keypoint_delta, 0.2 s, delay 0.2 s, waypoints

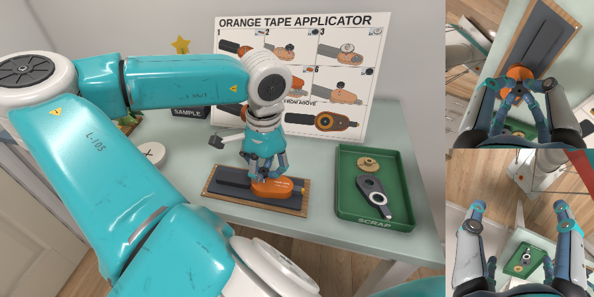R 324 313 101, 0 100 0, -82 0 58, 126, tips 0 -73 123, 72 0 123, 0 72 123, -72 0 123. L 38 396 344, -1 100 0, -83 -1 55, 20, tips 0 16 122, 17 0 122, 0 -17 122, -17 0 122. Camera 465, -8 68 73, 99 12 0

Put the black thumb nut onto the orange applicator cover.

R500500500 L500516501512500491488500505t500489494i484500492m500517491r516500492
